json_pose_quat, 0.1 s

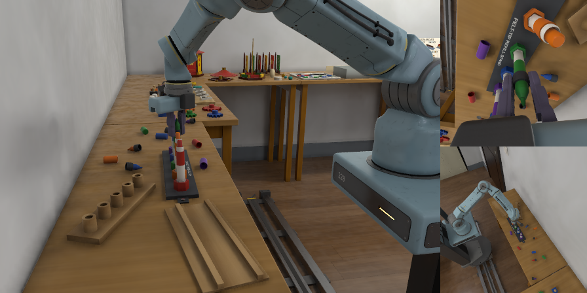R 542 -217 113, 1 1 -100, 81 59 1, 20. Base. Camera 589 703 361, -15 -94 -30, -99 16 0
{"arm": {"position": [0.542, -0.217, 0.113], "rotation": [0.001, 0.453, 0.891, 0.005], "gripper": 0.020}, "base": [0.000, 0.000, 0.000]}

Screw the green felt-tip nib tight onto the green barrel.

{"arm": {"position": [0.541, -0.218, 0.112], "rotation": [-0.004, 0.446, 0.895, 0.003], "gripper": 0.033}}
